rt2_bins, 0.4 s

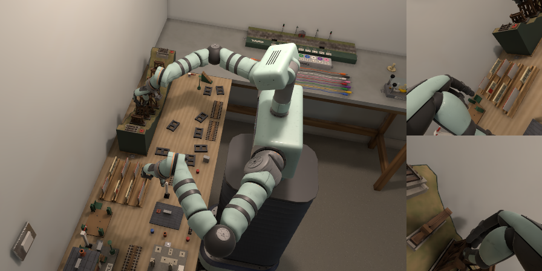R 595 -168 165, 1 0 -100, 100 0 1, 8, tips 11 30 103, 17 51 105, 4 51 105. L 427 261 233, 1 0 -100, -97 26 0, 50, tips 13 4 104, 13 -82 105, 5 -36 62. Base. Camera 189 984 1394, 6 -64 -76, -98 -17 7

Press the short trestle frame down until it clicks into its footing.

0 128 129 133 128 128 128 255 130 142 122 128 118 125 128 123 126 128 128 128 128 128 128 96 128 128 128 128 128 128 128 128 128 128 128 128
